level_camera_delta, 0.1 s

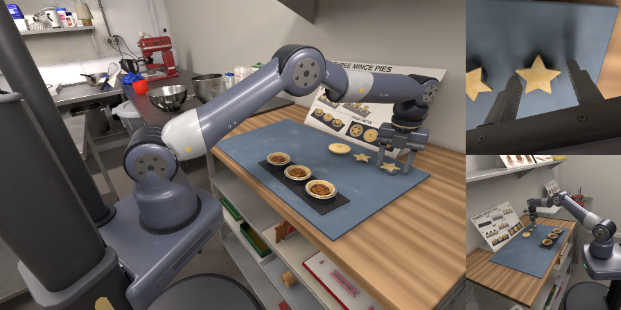R 446 403 571, -1 100 0, 76 0 -65, 57. Base. Camera 437, -5 49 87, 100 9 0

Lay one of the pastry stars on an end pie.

R500499501500500500496
